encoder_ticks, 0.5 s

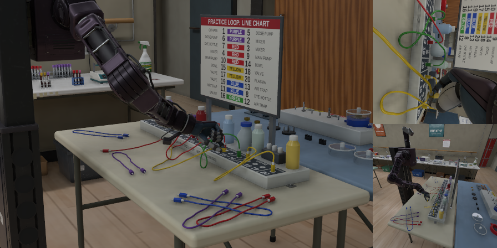R joints 9 58 -53 104 -32 -54 46, 448 -341 99, 40 -66 -63, 90 43 12, 2, tips 12 29 104, 14 49 105, 6 38 53, -8 35 48, -18 35 43. Torso joints 747. Base. Camera -391 -1607 526, 48 85 -22, 87 -49 0
2147,2707,1444,3226,1682,1436,2577,2,12,29,104,14,49,105,6,38,53,-8,35,48,-18,35,43,747,0,0,2048

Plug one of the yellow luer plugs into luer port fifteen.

1957,2858,1464,3375,1632,1289,2751,0,14,45,97,16,32,97,6,38,53,-9,36,47,-18,35,43,747,0,0,2048
